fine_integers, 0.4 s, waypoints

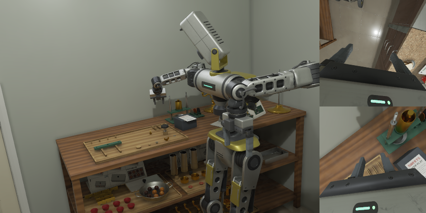R 87 -677 186, -25 -52 -81, -91 41 2, 46. L 286 443 299, 0 0 -100, 0 100 0, 110. Base. Camera 936 1276 774, -38 -88 -28, -90 42 -9
8723,-67720,18573,14083,-21598,4300,4561,28608,44273,29860,4,31411,18,11000,0,0,0

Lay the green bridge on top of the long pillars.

18695,-64496,16516,19095,-18380,5583,4561,28614,44250,29875,8,31413,12,11000,-8,1,0
